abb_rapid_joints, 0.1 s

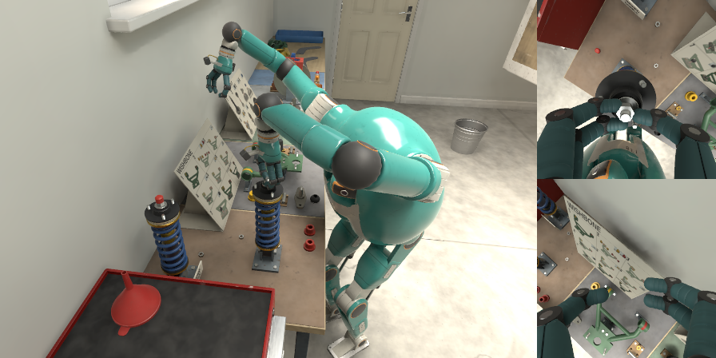R joints 144 124 -86 101 106 -102 91, 379 -516 409, 37 7 -93, 17 -98 0, 42, tips 0 -30 129, 12 29 130, -12 29 130. L joints 136 44 -80 101 -62 90 -3, 397 -14 322, 0 1 -100, 0 -100 -1, 7, tips 0 15 129, 12 -13 131, -12 -5 128. Torso joints 417. Base. Camera 741 686 895, -36 -73 -58, -90 44 0
T_ROB_R: MoveAbsJ [143.7,123.7,-86.5,101.4,106.3,-102.4,91.1], vmax, fine, tool0;
T_ROB_R: g_MoveTo 42.1;
T_ROB_R: Set_thumb [0.0,-30.4,129.4];
T_ROB_R: Set_index [11.5,28.9,130.3];
T_ROB_R: Set_middle [-11.5,28.7,130.2];
T_ROB_L: MoveAbsJ [136.4,43.7,-79.9,100.6,-61.8,90.1,-3.4], vmax, fine, tool0;
T_ROB_L: g_MoveTo 7.1;
T_ROB_L: Set_thumb [0.0,15.0,129.2];
T_ROB_L: Set_index [11.5,-13.3,131.4];
T_ROB_L: Set_middle [-11.5,-5.0,128.2];
Set_torso [416.7];
Set_base [0.0,0.0,0.0];

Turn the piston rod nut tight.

T_ROB_R: MoveAbsJ [143.6,123.5,-86.7,101.1,106.3,-102.2,91.0], vmax, fine, tool0;
T_ROB_R: g_MoveTo 42.5;
T_ROB_R: Set_thumb [0.0,-31.0,129.4];
T_ROB_R: Set_index [11.5,29.8,129.5];
T_ROB_R: Set_middle [-11.5,29.6,129.7];
T_ROB_L: MoveAbsJ [133.0,43.1,-76.1,100.0,-64.6,92.9,-31.7], vmax, fine, tool0;
T_ROB_L: g_MoveTo 0.0;
T_ROB_L: Set_thumb [0.0,9.0,126.2];
T_ROB_L: Set_index [11.5,-3.5,126.4];
T_ROB_L: Set_middle [-11.5,-7.0,129.2];
Set_base [0.0,-0.1,0.0];
